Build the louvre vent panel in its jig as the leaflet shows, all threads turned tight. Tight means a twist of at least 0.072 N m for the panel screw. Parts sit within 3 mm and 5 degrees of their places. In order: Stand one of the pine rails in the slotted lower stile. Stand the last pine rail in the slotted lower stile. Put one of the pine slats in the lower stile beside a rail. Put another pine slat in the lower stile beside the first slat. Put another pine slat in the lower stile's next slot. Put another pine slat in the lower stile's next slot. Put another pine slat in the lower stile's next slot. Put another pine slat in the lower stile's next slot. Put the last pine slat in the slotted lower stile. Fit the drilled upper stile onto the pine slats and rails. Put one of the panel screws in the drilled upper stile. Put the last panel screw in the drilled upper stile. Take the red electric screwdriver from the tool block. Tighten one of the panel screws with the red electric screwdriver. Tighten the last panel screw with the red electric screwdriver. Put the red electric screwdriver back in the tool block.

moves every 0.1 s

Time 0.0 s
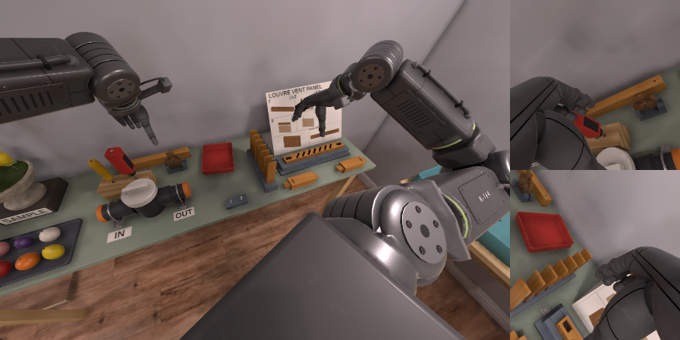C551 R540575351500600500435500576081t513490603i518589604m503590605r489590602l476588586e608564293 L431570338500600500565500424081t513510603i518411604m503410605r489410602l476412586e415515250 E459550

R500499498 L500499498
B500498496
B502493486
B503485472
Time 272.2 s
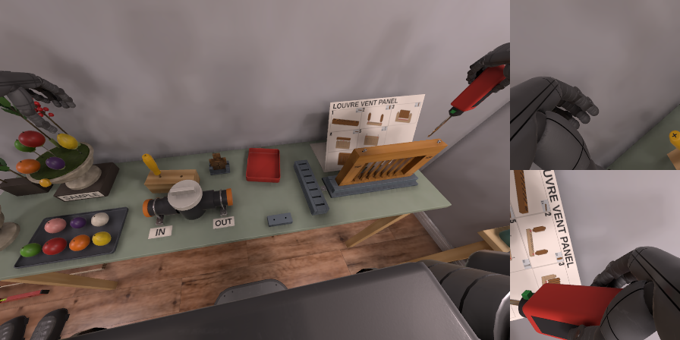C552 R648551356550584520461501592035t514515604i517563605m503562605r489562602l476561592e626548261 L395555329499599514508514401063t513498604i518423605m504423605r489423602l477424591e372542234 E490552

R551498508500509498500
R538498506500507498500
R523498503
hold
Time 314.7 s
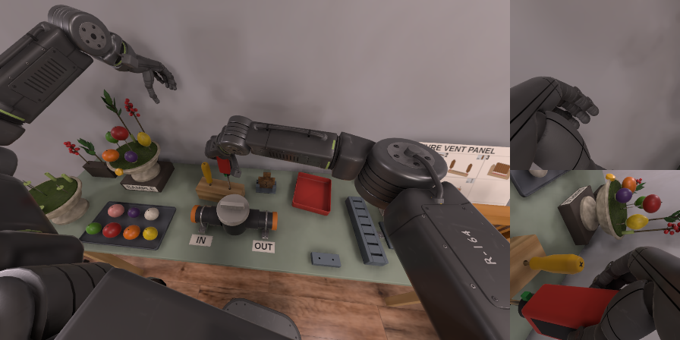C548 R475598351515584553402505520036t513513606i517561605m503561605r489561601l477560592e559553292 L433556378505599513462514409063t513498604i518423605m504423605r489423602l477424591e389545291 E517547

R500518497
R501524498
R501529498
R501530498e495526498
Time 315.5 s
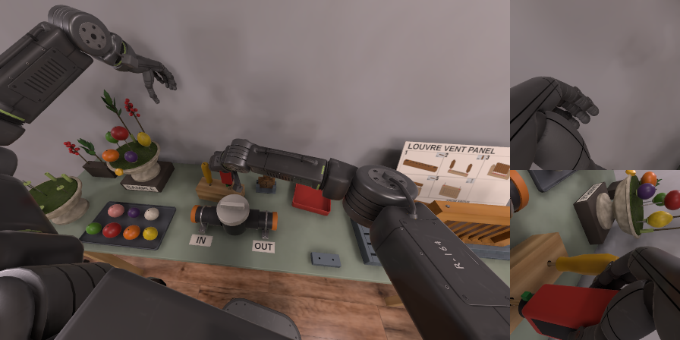C548 R475613350515584552402505520036t513513606i517561605m503561605r489561601l477560592e558567291 L433556378505599513462514409063t513498604i518423605m504423605r489423602l477424591e389545291 E517547

hold
hold
R501499498
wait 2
R501499498t502524495i500487496m500493498r500498500l500499500
Rt500499500i500499500m500499500r500499500l500500501
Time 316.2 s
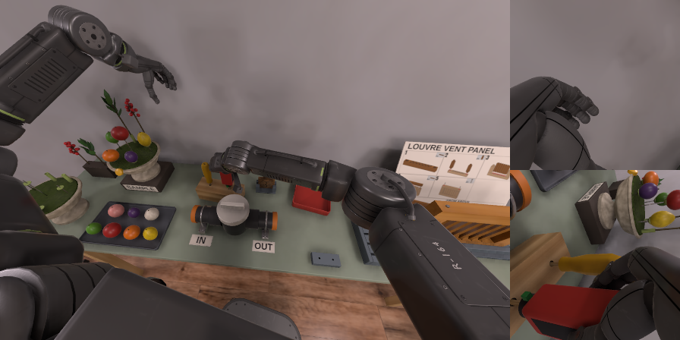C548 R475613351515584553402505520036t513513606i517561605m503561605r489561602l477560592e558568291 L433556378505599513462514409063t513498604i518423605m504423605r489423602l477424591e389545291 E517547

Ri500501500m500501500r500501500l500501500
Rt499499500i500502500m500502500r500502500l500502500
Rt499499500i500502500m500503500r500503500l500503499
Rt499499499i500502500m500503500r500503500l500504500
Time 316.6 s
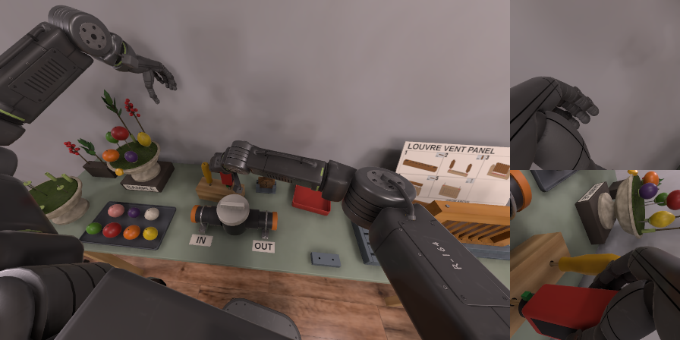C548 R475613351515584553402505520041t513510606i517564605m503563605r489563602l477562592e558568291 L433556378505599513462514409063t513498604i518423605m504423605r489423602l477424591e389545291 E517547

Rt500493498i500508500m500508500r500509500l500508500
Rt500492498i501513500m501512500r500514500l500510500
Rt500489499i501517500m501516500r500517500l500513498
Rt500491500i501514500m501514500l500511497
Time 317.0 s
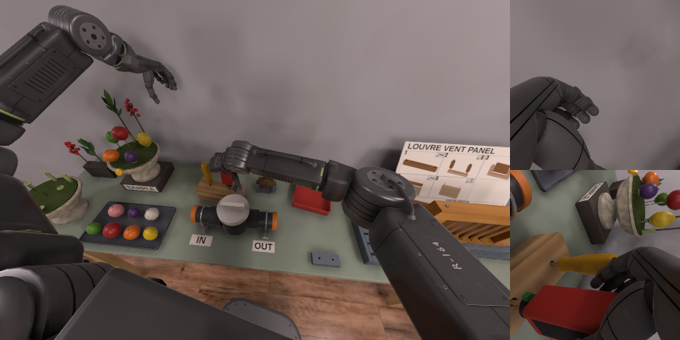C548 R475613351515584553402505520061t513502604i517576605m503575605r489577602l477574592e558568291 L433556378505599513462514409063t513498604i518423605m504423605r489423602l477424591e389545291 E517547

Ri500507500m500507500r500507500l500508497
Rt500498500i500501500m500501500r500501500
Ri500498500
hold
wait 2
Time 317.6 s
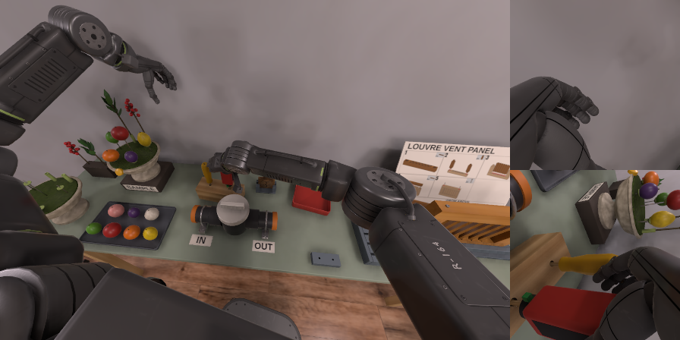C548 R475613351515584553402505520072t513497604i518582605m503582606r489582602l477581590e558568291 L433556378505599513462514409063t513498604i518423605m504423605r489423602l477424591e389545291 E517547

R500497494
R498492487
R496487479
R495482472
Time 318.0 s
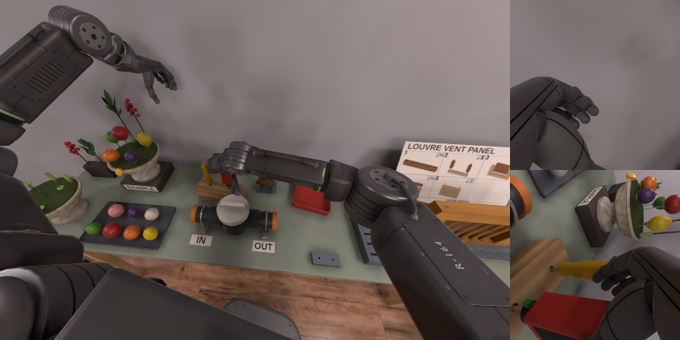C548 R474611347515584553402505520072t513497604i518582605m503582606r489582602l477581589e559568291 L433556378505599513462514409063t513498604i518423605m504423605r489423602l477424591e389545291 E517547

R494479468
R493477467
R494471471
R496462477
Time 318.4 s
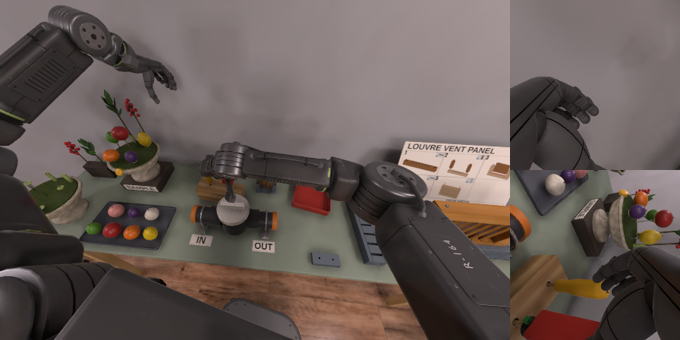C548 R472604337515584553402505520072t513497604i518582605m503582606r489582602l477581589e560565291 L433556378505599513462514409063t513498604i518423605m504423605r489423602l477424591e389545291 E517547

R497455484e500473503
R499452490e500463503
R499459491e498461502 Le501500502
R498472488e498472501
